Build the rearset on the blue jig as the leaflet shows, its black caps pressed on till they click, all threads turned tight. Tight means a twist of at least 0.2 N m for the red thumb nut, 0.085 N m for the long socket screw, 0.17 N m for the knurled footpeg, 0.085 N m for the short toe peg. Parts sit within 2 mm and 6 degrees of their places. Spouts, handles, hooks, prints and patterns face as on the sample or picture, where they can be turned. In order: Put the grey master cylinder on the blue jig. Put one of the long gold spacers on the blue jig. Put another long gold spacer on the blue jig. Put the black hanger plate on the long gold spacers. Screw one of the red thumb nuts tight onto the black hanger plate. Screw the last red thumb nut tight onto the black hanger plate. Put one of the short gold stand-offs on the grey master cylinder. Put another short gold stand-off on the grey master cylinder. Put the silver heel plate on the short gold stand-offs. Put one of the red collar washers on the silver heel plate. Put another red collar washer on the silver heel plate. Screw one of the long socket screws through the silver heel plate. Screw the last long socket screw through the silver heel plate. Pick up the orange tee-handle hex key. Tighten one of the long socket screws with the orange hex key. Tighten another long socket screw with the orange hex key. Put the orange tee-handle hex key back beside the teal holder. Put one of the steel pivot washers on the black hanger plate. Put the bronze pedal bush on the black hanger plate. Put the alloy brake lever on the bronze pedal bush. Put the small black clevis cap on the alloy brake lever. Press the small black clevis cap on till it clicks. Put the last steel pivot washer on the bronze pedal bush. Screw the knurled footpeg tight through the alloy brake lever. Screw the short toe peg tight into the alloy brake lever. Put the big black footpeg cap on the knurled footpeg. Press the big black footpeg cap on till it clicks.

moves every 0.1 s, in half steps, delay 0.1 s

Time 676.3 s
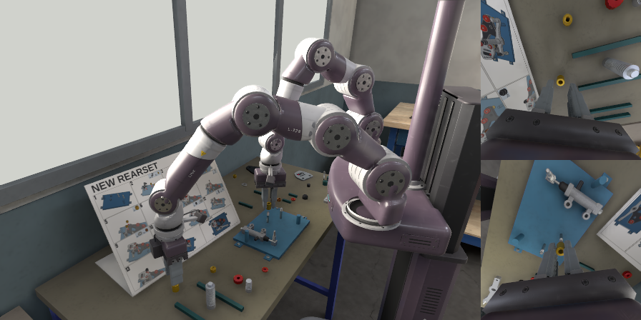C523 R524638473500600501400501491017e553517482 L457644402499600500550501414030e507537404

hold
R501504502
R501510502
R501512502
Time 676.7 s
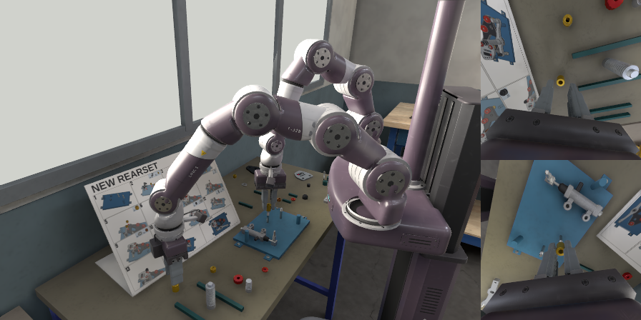C523 R524639473500600501400500491017e553518482 L457643402499600500550501414030e507537404

R503512501
R503518501
R502524499498500501500
R500526500
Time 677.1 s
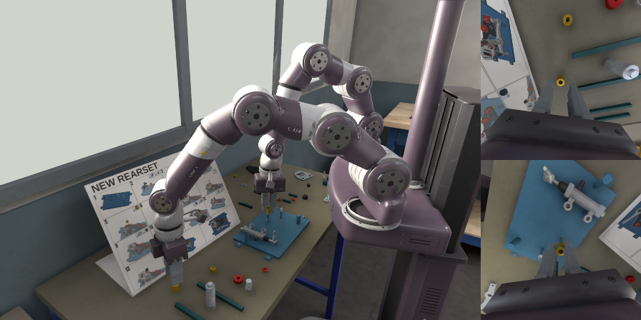C523 R524642473500600501400500492017e551520481 L457644402499600500550501414030e507537404

R501526502
R503526501500500500500
R502524499
R502514499
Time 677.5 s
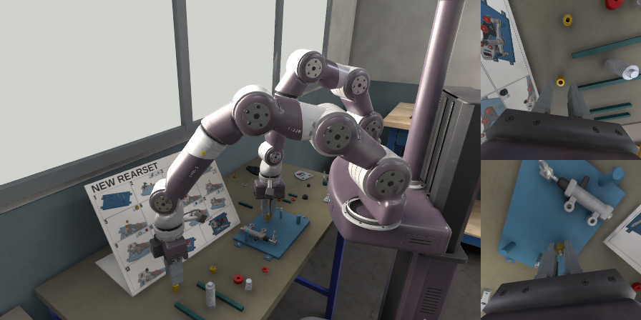C523 R524648473500600500400500492017e547525481 L457644402499600500550501414030e507537404

R500506500
R502502499
hold
hold
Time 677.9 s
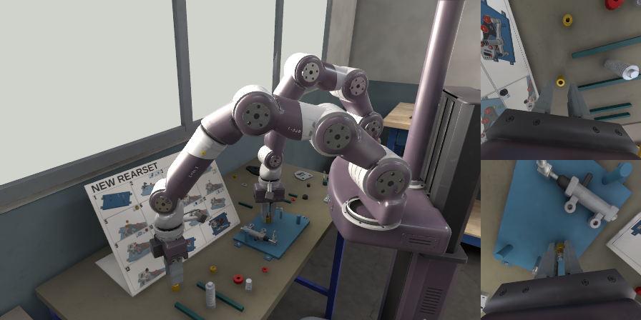C523 R524651473500600501400500492017e546527480 L457643402499600500550501414030e507537404

R500498500500500500510
hold
hold
hold
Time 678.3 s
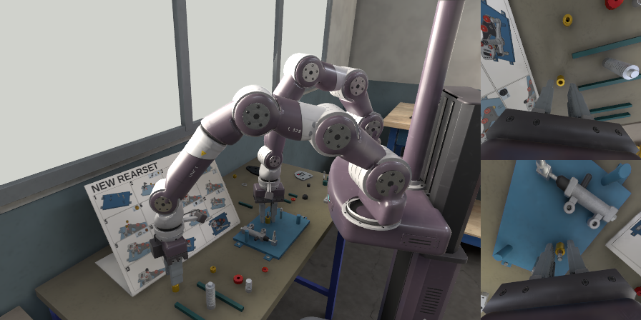C523 R524651473500600501400501492027e546527480 L457644402499600500550501414030e507537404

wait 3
R503484501 L503510501499502498500
R504466505 L503522503
R500448522500504500500 L501530504
R496436545498510501503 L503532501
